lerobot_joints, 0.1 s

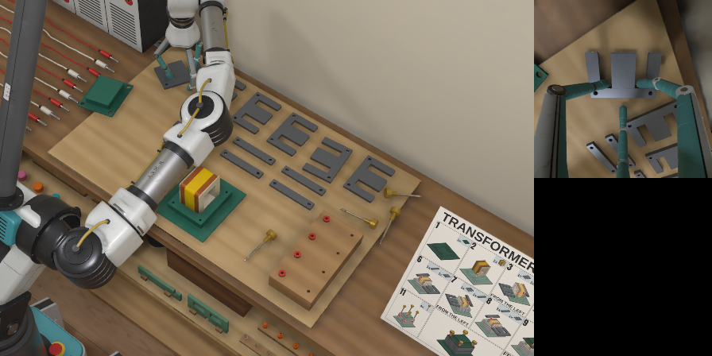R joints 130 6 -97 49 -75 96 -79, 752 55 824, 0 1 -100, 54 -84 0, 55, tips 0 -34 199, 30 17 199, -29 17 199. Torso joints 83. Base. Camera -334 -905 2343, 51 31 -80, 59 -80 6
{"j1.pos": 130.3, "j2.pos": 6.2, "j3.pos": -96.8, "j4.pos": 49.4, "j5.pos": -74.7, "j6.pos": 96.2, "j7.pos": -79.4, "grip.pos": 31, "thumb_x.pos": 0.0, "thumb_y.pos": -33.9, "thumb_z.pos": 199.3, "index_x.pos": 29.5, "index_y.pos": 16.9, "index_z.pos": 199.3, "middle_x.pos": -29.0, "middle_y.pos": 17.0, "middle_z.pos": 199.1, "t1.pos": 82.5, "forward.pos": 0.0, "left.pos": 0.0, "turn_left.pos": 0.0}

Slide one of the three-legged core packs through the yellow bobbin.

{"j1.pos": 129.9, "j2.pos": 6.2, "j3.pos": -96.9, "j4.pos": 49.3, "j5.pos": -74.9, "j6.pos": 95.8, "j7.pos": -79.1, "grip.pos": 22, "thumb_x.pos": 0.0, "thumb_y.pos": -23.7, "thumb_z.pos": 199.3, "index_x.pos": 21.0, "index_y.pos": 12.2, "index_z.pos": 199.3, "middle_x.pos": -20.5, "middle_y.pos": 11.5, "middle_z.pos": 199.1, "t1.pos": 82.3, "forward.pos": -0.1, "left.pos": 0.0, "turn_left.pos": 0.0}
